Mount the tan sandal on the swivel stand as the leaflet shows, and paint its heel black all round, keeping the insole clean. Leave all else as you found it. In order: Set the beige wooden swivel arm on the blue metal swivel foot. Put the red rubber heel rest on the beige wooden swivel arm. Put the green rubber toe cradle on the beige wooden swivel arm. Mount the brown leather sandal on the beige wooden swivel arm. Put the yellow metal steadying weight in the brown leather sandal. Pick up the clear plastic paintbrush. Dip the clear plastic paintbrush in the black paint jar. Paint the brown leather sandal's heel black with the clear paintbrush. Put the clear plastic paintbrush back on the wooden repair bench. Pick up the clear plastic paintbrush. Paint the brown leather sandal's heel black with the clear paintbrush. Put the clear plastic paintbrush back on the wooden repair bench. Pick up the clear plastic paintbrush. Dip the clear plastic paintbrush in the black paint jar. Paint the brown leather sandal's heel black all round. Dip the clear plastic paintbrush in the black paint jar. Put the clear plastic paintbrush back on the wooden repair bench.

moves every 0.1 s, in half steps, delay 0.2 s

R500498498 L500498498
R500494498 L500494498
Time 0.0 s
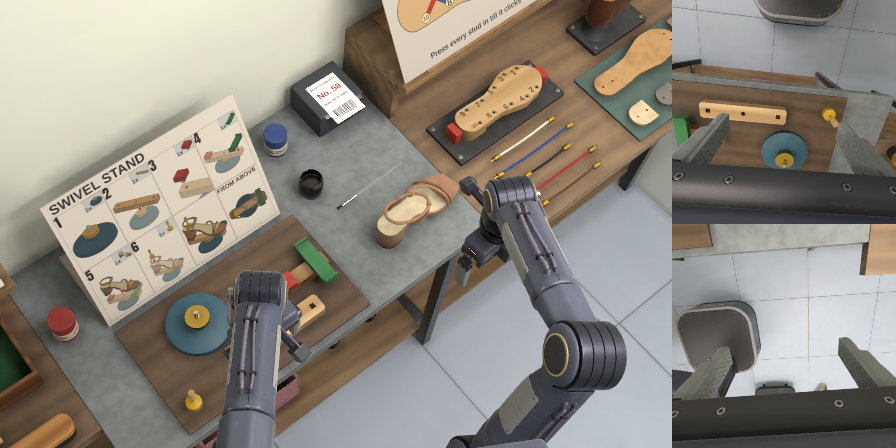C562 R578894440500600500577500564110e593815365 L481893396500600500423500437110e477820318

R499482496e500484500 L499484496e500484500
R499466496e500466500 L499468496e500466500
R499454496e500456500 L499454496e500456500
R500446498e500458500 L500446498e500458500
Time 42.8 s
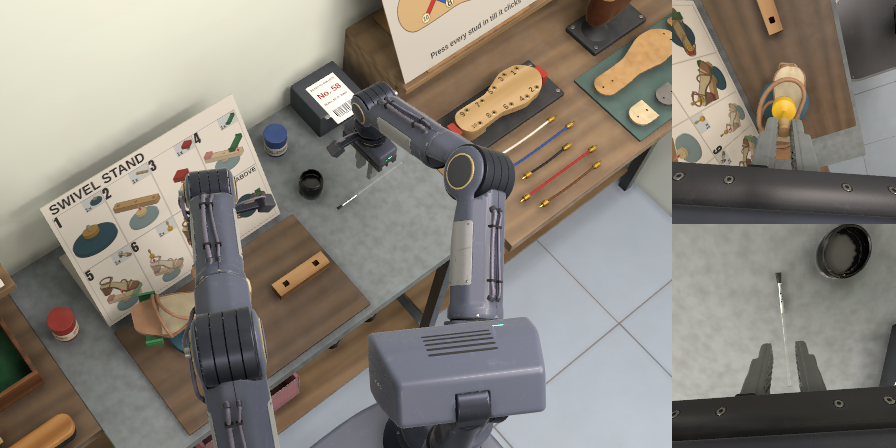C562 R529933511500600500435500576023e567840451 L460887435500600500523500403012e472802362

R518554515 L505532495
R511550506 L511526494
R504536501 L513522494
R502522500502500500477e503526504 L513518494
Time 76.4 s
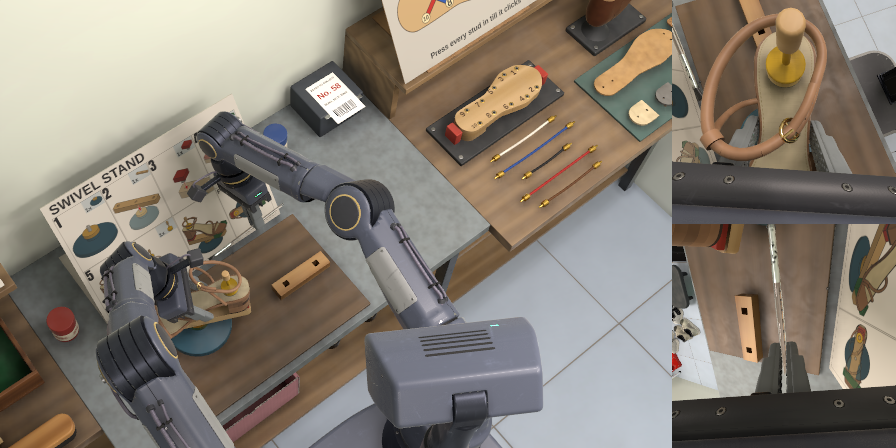C562 R474924473525594475436535568004e522849442 L452923430549587511522500403051e440822365

R510506474515500516500
R510504474517500518500
R508500473521498521500
R512498470522496523500
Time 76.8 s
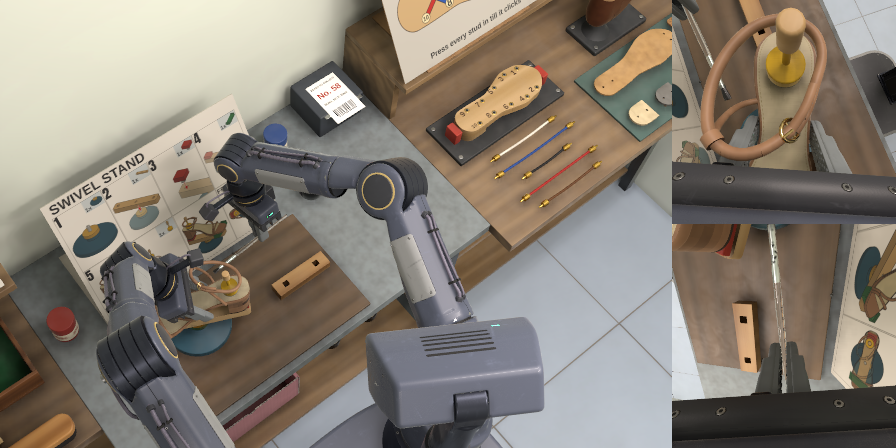C562 R476925467514598487432519571004e533836443 L452923430549586511522500403051e440822365

R521498466514496514500
R528498472
R522498485500500500500
R518500495
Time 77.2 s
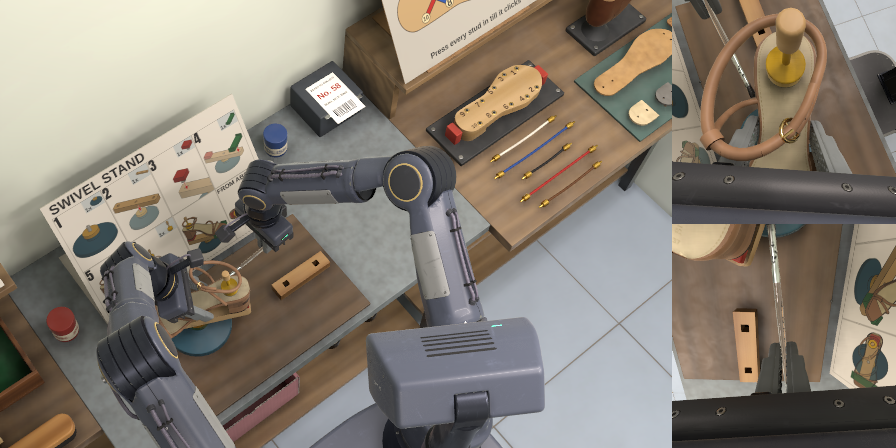C562 R479925461500600501429500571004e542824441 L452923430549587512522500403051e440823365

R520502499
R520502501
R520500501
R522500497500500498500
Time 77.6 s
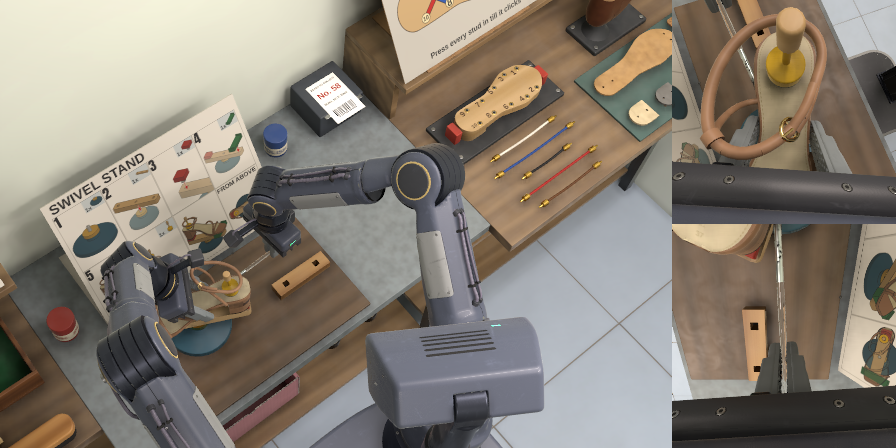C562 R482925460499600501431499572005e545822440 L452923430549586511521500402051e440823365

R532500483498512498500
R542502467498530498500
R552502444498552498500
R545500447498552498500
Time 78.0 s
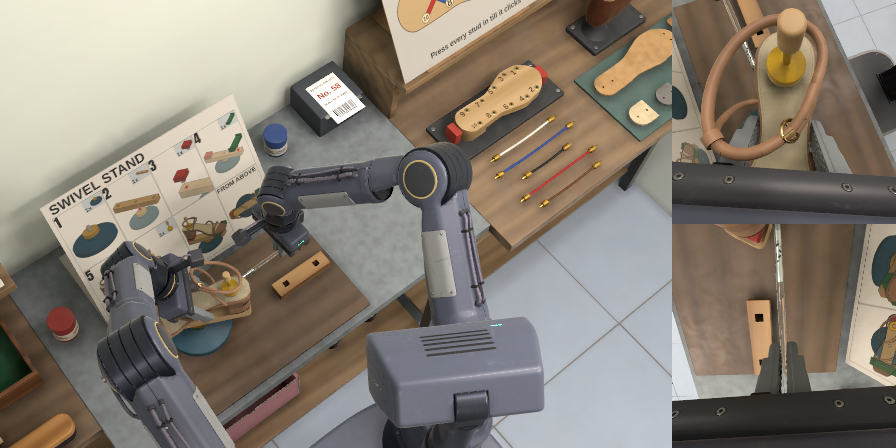C562 R487926460500600501435499576005e547820440 L452923430549586511521500402051e440823365

R503494504498508498500
R473492547498470498500
R484494527498472500500
R509498480502496500500
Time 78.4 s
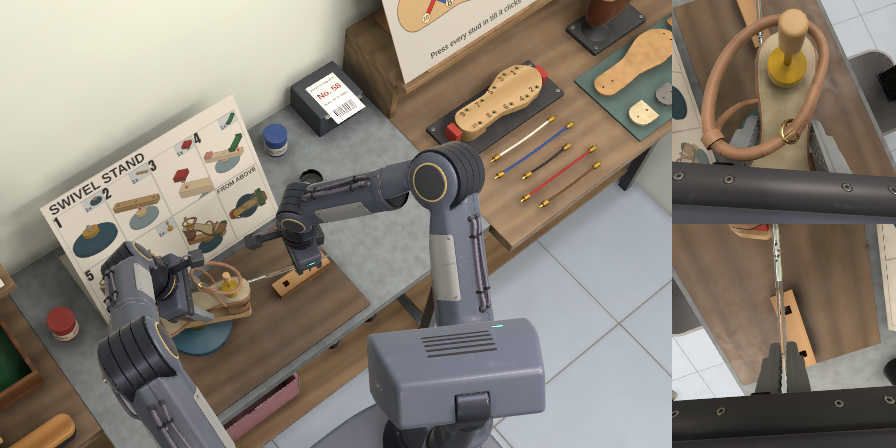C562 R493925454500600501457499590005e550815436 L452923430549587511522500402051e440823365

R521496463502516500500
R524498456500528500500
R527500451498536500500e508480485
R528500443498542498500e503478481
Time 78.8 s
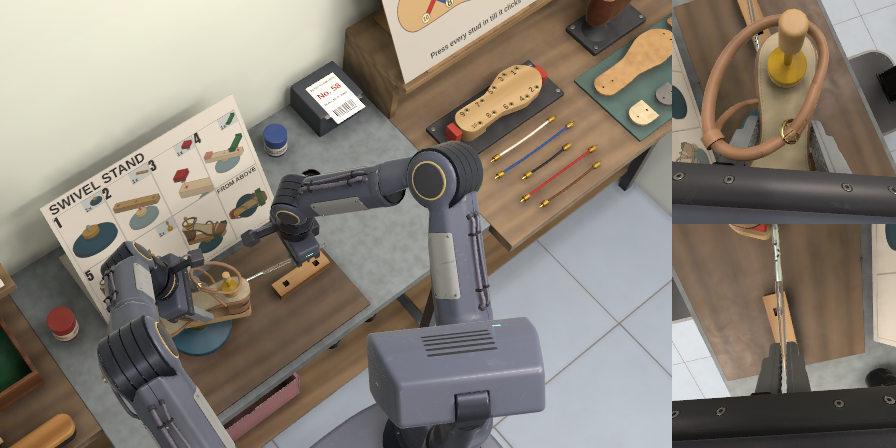C562 R493925455500600501452499588005e550815437 L452923430549586511521500402051e440823365

R525500436498548498500e496476476
R518500431500550500500
R513500425498554500500
R505500422498554500500
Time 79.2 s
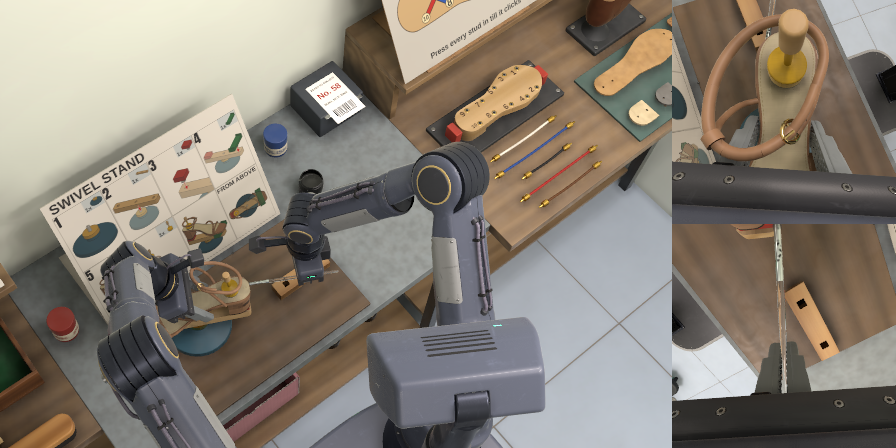C562 R498925445500600501483499599005e551810432 L452923430549586511521500402051e440823365

R494500420498556500500
R486500419498558500500
R477500416498562498500
R468500420500562500500
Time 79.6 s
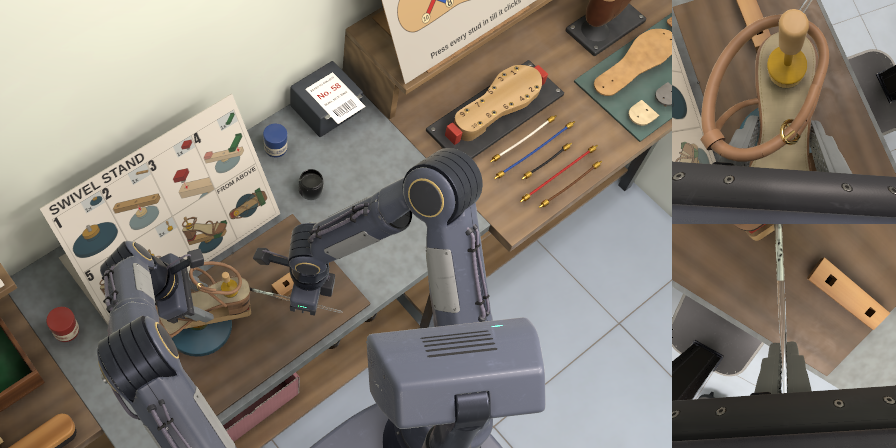C562 R499925430500600501525499597005e546804424 L452923430549587511521500402051e440823365

R454500422500566500500
R457500430498560500500
R493498456498526502500
R521496481501490504500
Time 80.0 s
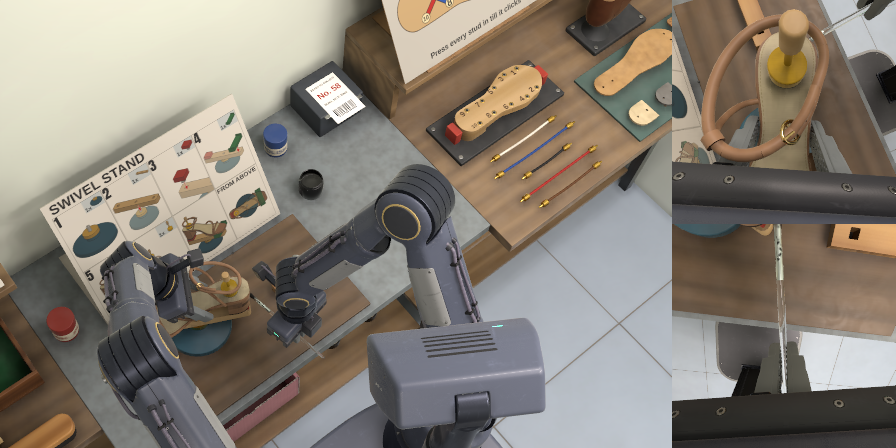C562 R493926414501600500568499573005e534801414 L452923430549587511522500402051e440823365

R517496489500458502500
R494498499500440500500
R478498530500434498500
R478496558500438500500
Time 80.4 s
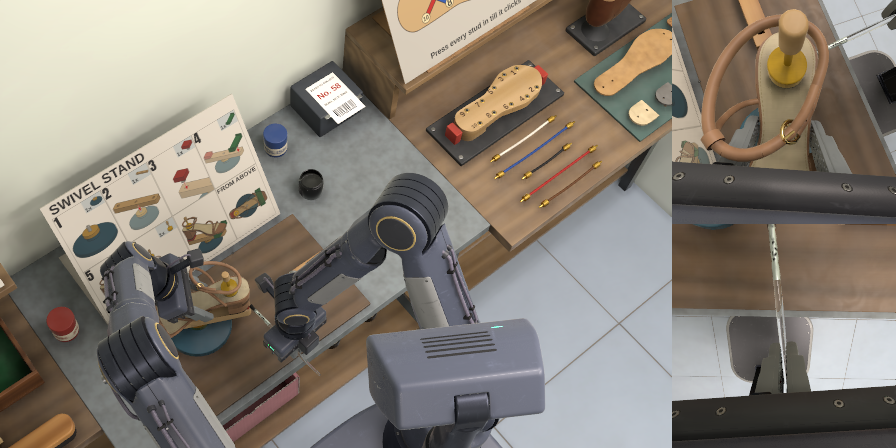C562 R493925408500600500571500570004e533799411 L452923430549587511522500402051e440823365

R495496559500464500500
R510498543
R513500522
R512500510
